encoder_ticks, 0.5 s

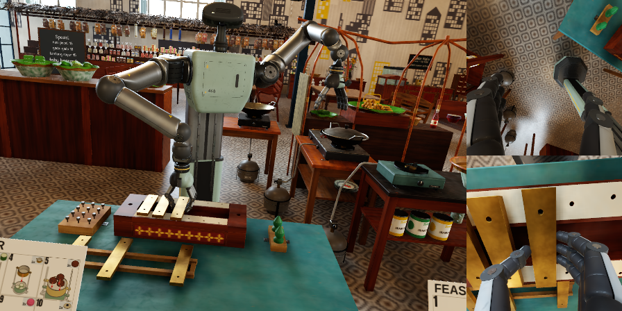R joints 78 51 -114 117 -62 -23 86, 385 -240 907, 3 1 -100, 40 92 2, 39, tips 0 -30 145, 23 27 146, 0 26 147, -23 26 147. L joints 21 134 -11 127 -74 40 -150, 313 464 1305, 0 0 -100, 0 -100 0, 126, tips 0 76 145, 23 -74 147, 0 -74 147, -23 -74 147. Torso joints 892. Base. Camera 1542 -545 1517, -87 39 -31, 38 92 9
2931,2627,755,3381,1346,1788,3024,39,0,-30,145,23,27,146,0,26,147,-23,26,147,2285,3568,1921,3493,1209,2506,345,126,0,76,145,23,-74,147,0,-74,147,-23,-74,147,892,0,0,2048

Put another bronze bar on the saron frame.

2931,2626,754,3382,1344,1787,3026,50,0,-35,145,23,33,146,0,33,146,-23,32,146,2284,3568,1922,3492,1209,2507,345,126,0,76,145,23,-74,147,0,-74,147,-23,-74,147,892,0,0,2048
